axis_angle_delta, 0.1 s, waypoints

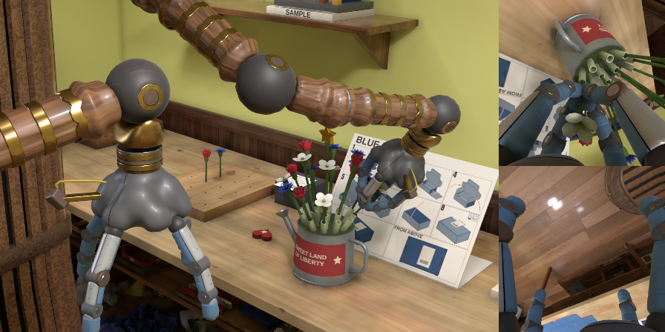R 497 -234 327, 0 0 -100, 0 100 0, 195, tips 0 -110 179, 109 0 179, 0 109 179, -109 0 179. L 561 516 207, -53 10 -84, -18 -98 0, 0, tips 0 10 179, 10 0 179, -1 -10 179, -10 0 179. Camera 1037 -911 816, -46 82 -34, 87 49 2

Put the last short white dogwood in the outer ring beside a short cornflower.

right position: 0.0 0.0 0.0; rotation: -0.73 -0.03 -0.69 0.1
left position: -0.2 0.1 -0.2; rotation: 0.04 -0.98 -0.21 0.1; gripper: 0.0; thumb: 0.0 -0.5 -0.3; index: -0.7 0.0 -0.4; middle: -0.1 0.9 -0.5; ring: 0.8 -0.1 -0.5
